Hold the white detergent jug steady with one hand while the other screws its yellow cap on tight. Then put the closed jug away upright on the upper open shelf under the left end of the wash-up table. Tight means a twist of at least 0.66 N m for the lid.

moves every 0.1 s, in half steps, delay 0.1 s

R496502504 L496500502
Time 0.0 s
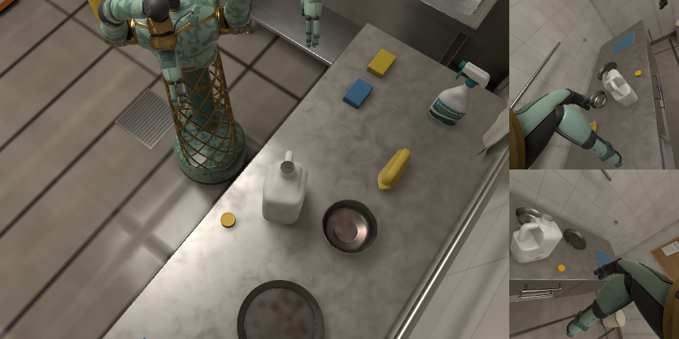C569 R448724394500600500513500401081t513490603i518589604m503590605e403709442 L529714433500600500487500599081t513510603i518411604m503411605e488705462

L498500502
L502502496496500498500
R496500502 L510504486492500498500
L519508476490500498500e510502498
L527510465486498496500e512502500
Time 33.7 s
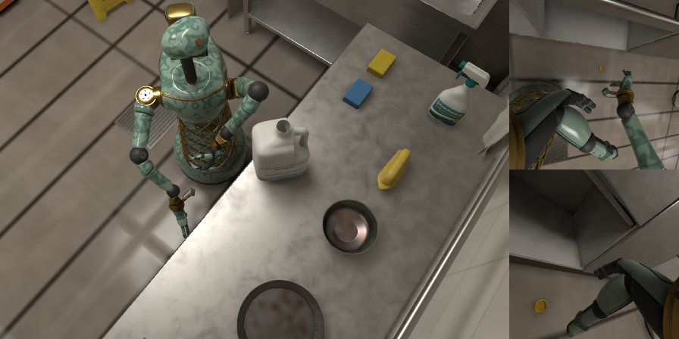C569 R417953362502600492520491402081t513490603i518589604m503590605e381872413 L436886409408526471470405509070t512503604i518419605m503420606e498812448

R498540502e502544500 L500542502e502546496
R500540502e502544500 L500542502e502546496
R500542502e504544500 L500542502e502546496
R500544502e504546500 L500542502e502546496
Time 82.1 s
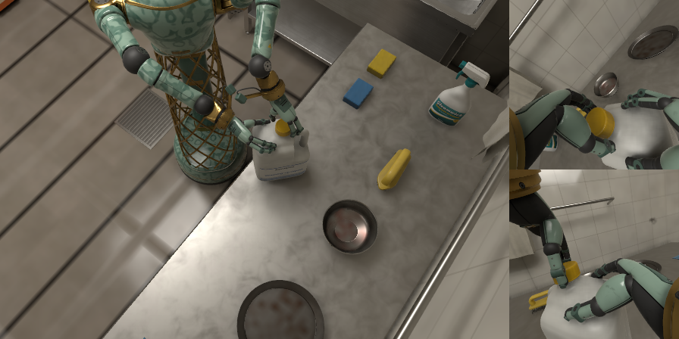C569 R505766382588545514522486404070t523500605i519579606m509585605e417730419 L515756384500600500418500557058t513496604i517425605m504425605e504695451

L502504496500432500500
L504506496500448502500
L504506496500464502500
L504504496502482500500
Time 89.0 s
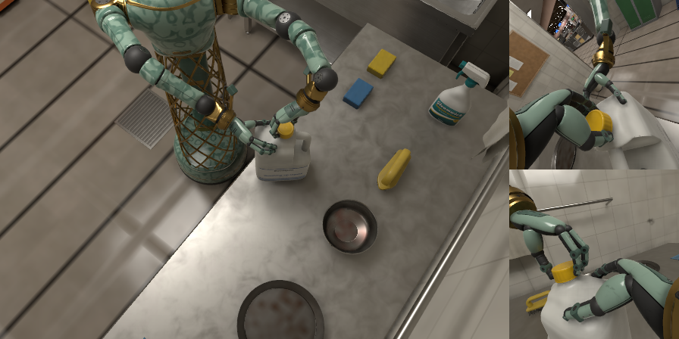C569 R505767381588545512520485403072t525499605i519580606m509587604e417730419 L516757383501600495590501543037t517485604i519437605m501435606e518722441

hold
L498502498500504500500t496477494i500514497m501510497
R502524506t489507500i498496500m495490501 L498502498500498500500t502500500i500499500m499500500
Rt489508500i498495500 L500502498500492500500t502501500i500498500m499498500
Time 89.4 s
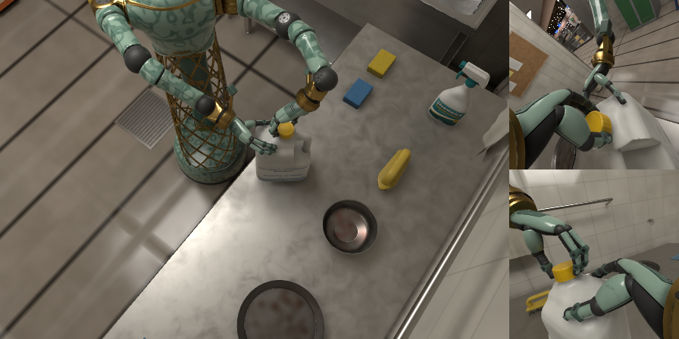C569 R505767381588545512520485403073t525499605i519581606m509588604e417730419 L516757383501600495590501543038t515486604i518437605m503434606e518722440

Rt489509501i498494501m495489501 L502500496502490500500t501502500i500496500m499497500
Rt489510501i498493501 L506500494502480500500t500502499i500496500m499496500
Rt489511501 L506502494502464500500t499508499i500492500m499493500
R502524504t489513501i498492501m495488501 L506502494502446500500t498510500i500487500m500490500
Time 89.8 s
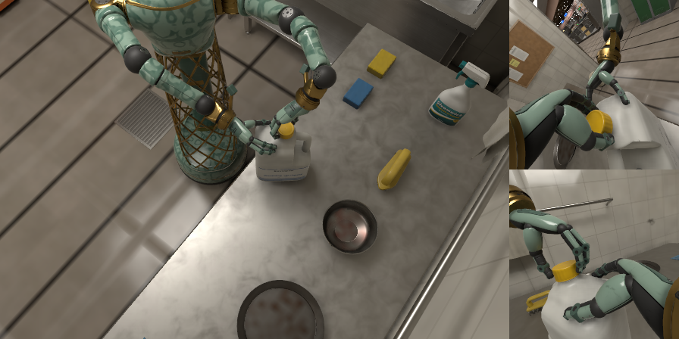C569 R505767381588545512521485403072t525500605i519581606m509588604e417730419 L516756383502600496584500555045t516489604i519432605m502430606e520720443

Rt489514501i498491501 L506502494502430502500t497507501i499489500m501495500e532484557
Rt490515501i498490501m495487501 L504502496502422502500i499497500m502499500
Rt490516501 L500502496502420504500t498499500i499503500
R502524504t490517501i498489501 L498502494500418504500i500504500
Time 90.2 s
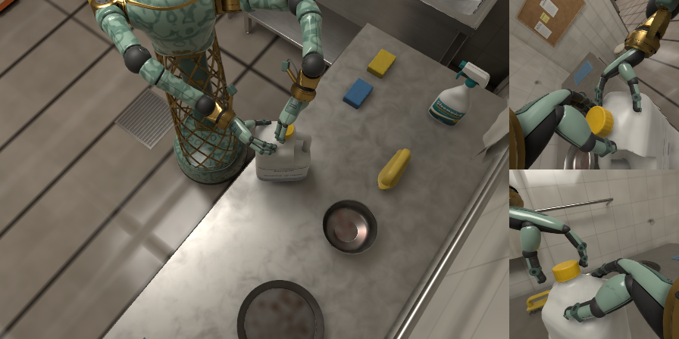C569 R505767381588545512521485403071t525500605i519580606m509588604e417730419 L518756383503600499544500590062t514497605i518422605m503424606e526716455

Rt490518501i498488501m495486502 L498502494500418502500
Rt490519500i498487501m495485501 L498504494502418504500e468448503
Rt490520500i498486501 L500504494502418504500m500501499
Rt490521500 L502504494500418504500
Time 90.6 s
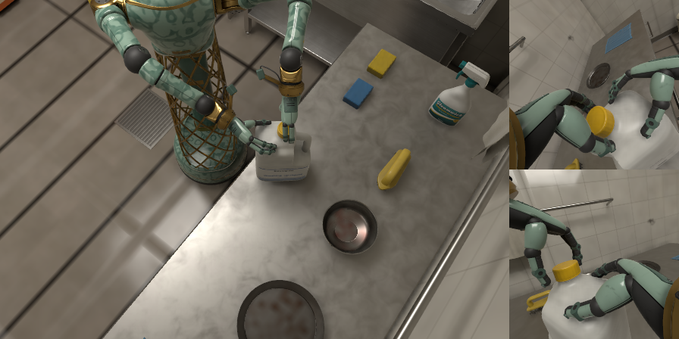C569 R505767382588545512521485403070t525501605i519580606m509588604e417730419 L517756383501600500485500599059t513496604i518425605m504425606e523706459

Rt490522500i498485501m495484501 L502502496498416502500
Rt490523500i498484501 L502502494500420502500
Rt490525499i498483501m495483501 L500502494500428502500e445486463
L500504494500440502500
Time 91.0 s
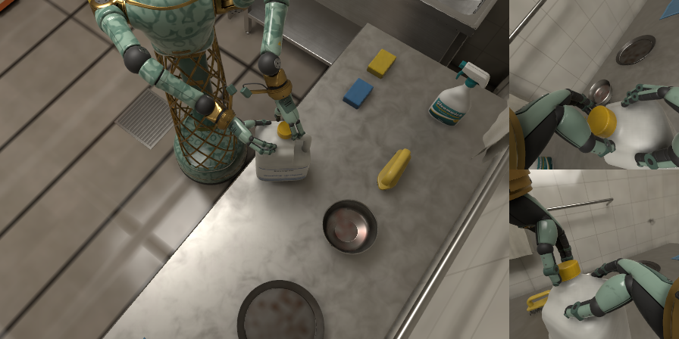C569 R505767382588545512521485403070t525502605i520580606m509588604e417730419 L517756383500600500432500573058t513496604i518425605m504426605e508696453

L502504494500456500500
L502504496500472500500
hold
hold
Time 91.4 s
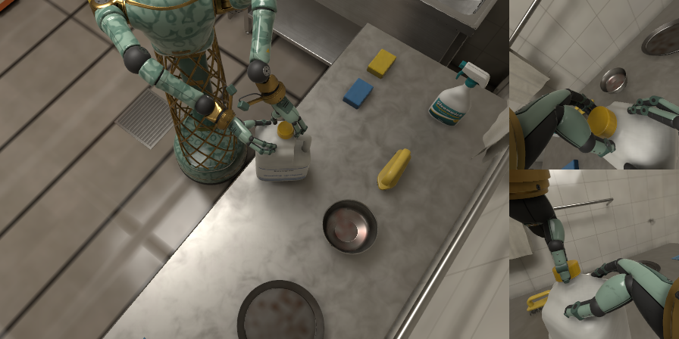C569 R505767382588545512521485403069t525502605i520580606m509588604e417730419 L517756383500600499414500550058t513496604i518425605m504426605e501696448

hold
L502504494
hold
hold
R504526504
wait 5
L500504492t500491500i500509500m500508500
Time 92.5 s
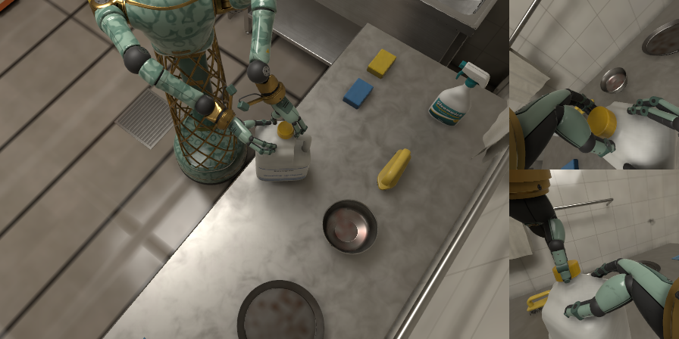C569 R505767382588545512521485403069t525502605i520580606m509588604e417731419 L517756383500600499414500551058t513496604i518425605m504426605e501696447

L498506490t500487500i500512500m500512500
L500506490t500488500i500512500m500512500
Lt500489500i500499500m500508500
L500504494500512502500t501486498i500510499m500503499
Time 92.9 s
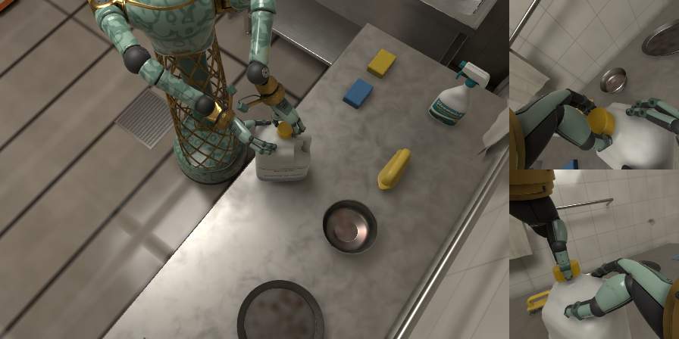C569 R505767382588545512521485403069t525502605i520580606m509588604e417731419 L517756382500600500414500551042t513488605i518432606m503434605e500696447

L500504494500526500500t503469491i499521495m500508497
L502504494500534500500t504458482i499531491m501514495
L502504494502538500500t502459483m501515495
L502504492500536500500t500458481i500532490m501517495
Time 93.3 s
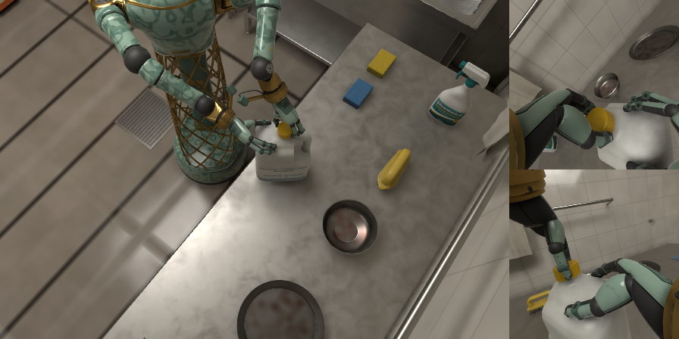C569 R505767382588545512521485403069t525502605i520580606m509588604e417731419 L517756382500600500425500566039t517485604i517433605m502434605e503696449

L502504492500534500500
L500504492500534500500t495458481e534512517
L498504492500530500500
L498504492500522500500t490459481i501533489m503514496
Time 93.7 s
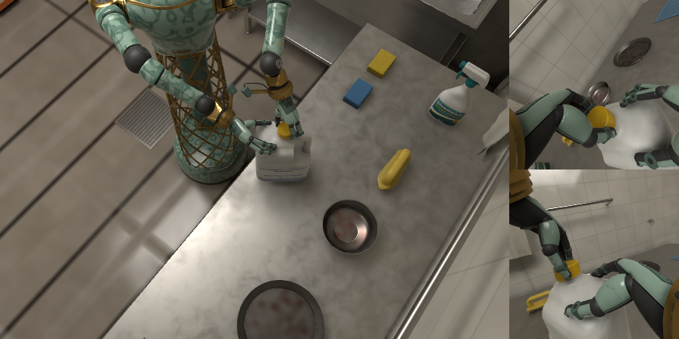C569 R505767382588545512521485403069t525502605i520580606m509588604e417731419 L517756382500600499442500581037t524484604i515433605m501437604e510697453

L496504490500514500500
L496504490502512500500t488459481
L498502492500510500500
L498504492500510500500t486459481i506534489
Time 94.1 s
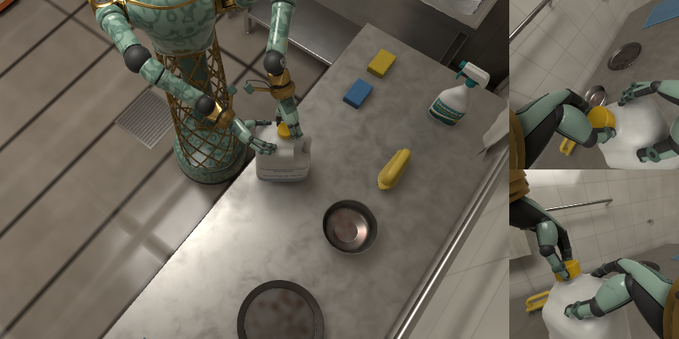C569 R505767381588545511520484403069t526502605i520580606m509588604e417731419 L517756382500600500449500586036t523484604i511433605m501437605e512698454

L496504492500510500500
L496502492500510500500
L496502492500510500500
L496504492500510500500
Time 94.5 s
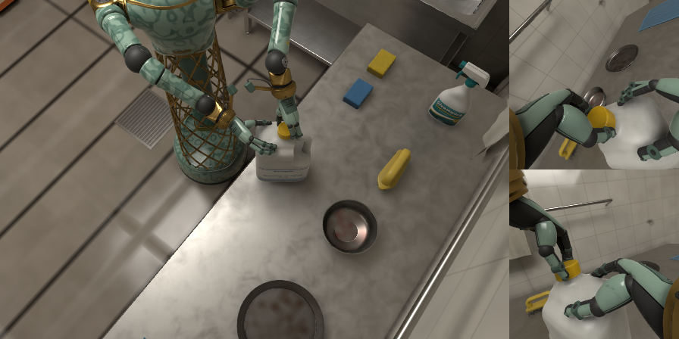C569 R505767381588545511520484403069t526502605i520580606m509588604e417730419 L517756382500600499452500588036t524484604i511433605m500437605e513699455

L496504494500510500500t485459480m504514495
Rt489522499i498483500 L496502494502510500500
L496502496500510500500
hold
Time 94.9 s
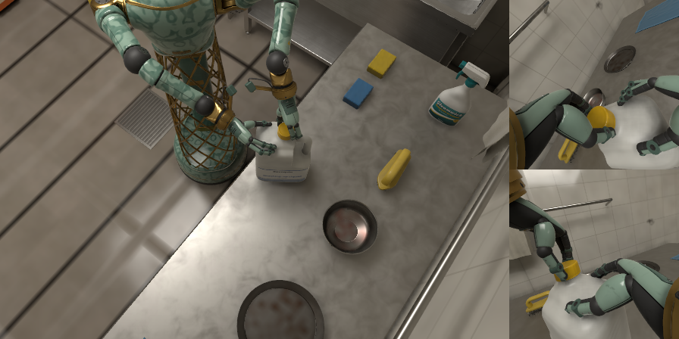C569 R505767381588545512520485403064t527506605i520579606m508587604e417730419 L517756382500600500455500589036t523484604i511433605m500437605e514699455

hold
L500502496500500500500
hold
hold
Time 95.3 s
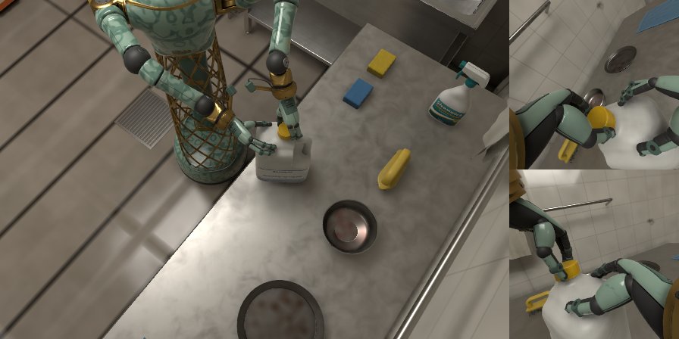C569 R505767381588545512521485403064t527506605i520579606m508587604e417730419 L517756382500600499454501589036t522484604i511433605m501437605e514699455

hold
R506526508 L502502498500500500500
hold
hold
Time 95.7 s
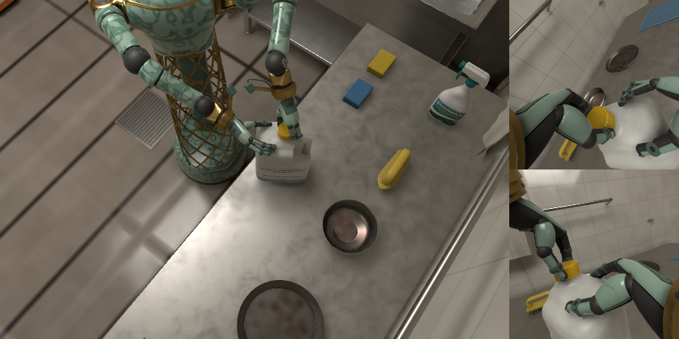C569 R505767381589545512521485403063t528506605i520578606m508586604e417731419 L517756382500600499452501588037t522484604i511433605m501437605e513699455

hold
Rt491521498m496484501 Lt488459481m504515495
R506520508t492517499i498487501m496485501 L500502498498510504500t494479495i504519497m502507498
R506512508t490504501i498496501m496492502 L498502498498514508500t500501500i500499500m500500501
R506504508t488489500i498506500m496499502 L498502498496512510500t499502500i500498500m500498500
